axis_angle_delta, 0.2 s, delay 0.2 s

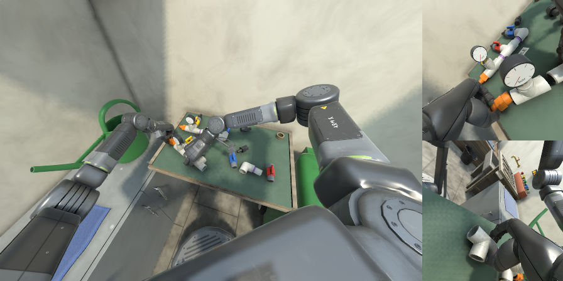R 427 -78 40, 30 15 -94, -45 89 0, 28, tips 15 25 124, 23 67 126, 6 68 125, -10 43 56, -22 42 51. L 591 6 41, 0 0 -100, -55 83 0, 6, tips 17 -31 124, 16 -59 126, 6 -45 62, -10 -43 56, -22 -41 51. Base. Head -20 49. Camera 67 -28 600, 60 -23 -76, -35 -94 0

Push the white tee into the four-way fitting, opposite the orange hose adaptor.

right position: 0.2 0.2 0.0; rotation: -0.05 -0.27 -0.96 0.7; gripper: 1.3; thumb: 0.2 1.4 -0.3; index: -0.1 -0.8 -0.2; middle: 0.0 -0.6 -0.2; ring: 0.0 0.0 0.0; little: 0.1 0.0 0.0
left position: 0.0 -0.1 0.0; rotation: 0.01 -0.01 -1.00 3.0; gripper: 0.0; thumb: 0.2 -1.8 -0.6; index: 0.2 1.6 -0.6; middle: 0.0 0.0 0.0; ring: 0.0 0.0 0.0; little: 0.0 0.0 0.0
base: 0.0 0.0 0.0
